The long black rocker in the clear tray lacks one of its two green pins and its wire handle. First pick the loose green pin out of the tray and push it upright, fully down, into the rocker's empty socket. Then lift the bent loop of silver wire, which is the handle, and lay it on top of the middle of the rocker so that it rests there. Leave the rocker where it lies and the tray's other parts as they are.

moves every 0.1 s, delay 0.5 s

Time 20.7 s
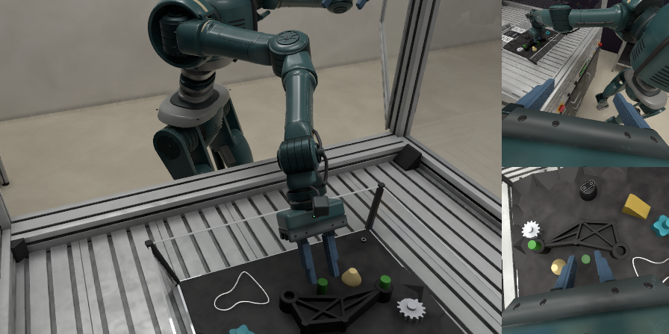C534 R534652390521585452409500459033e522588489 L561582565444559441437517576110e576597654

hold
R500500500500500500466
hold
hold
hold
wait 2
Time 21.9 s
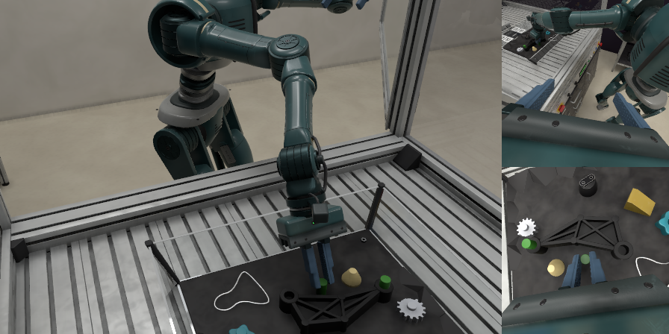C534 R534655389522585452409500459016e522589489 L561582565444559441438517576110e576597654

R483482501491501496500
R476491502487501494500
R470496504485501494500
R470497503485501495500
R474499502487501496500
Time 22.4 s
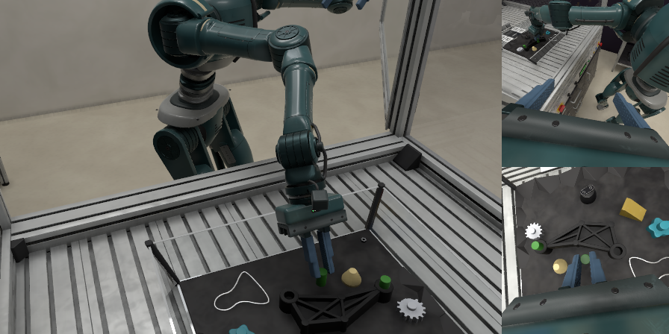C534 R533647390522584451409500459016e522585489 L561582565444559441437517576110e576597654

R482501501490501497500
R489506501494501498500
R494507501
R497506500
R499503500
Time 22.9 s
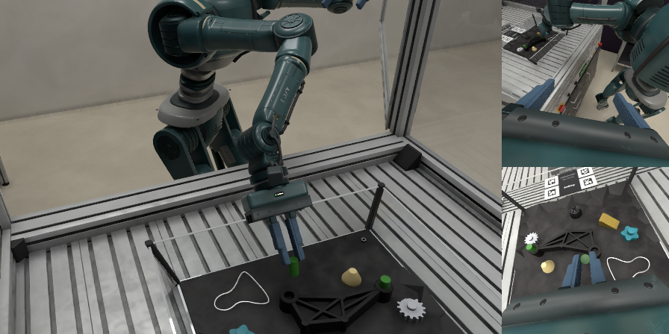C534 R520643391529568432408500461016e525580495 L561582565444559441438517576110e576597653

hold
hold
hold
R504501493
R507501485e494498489
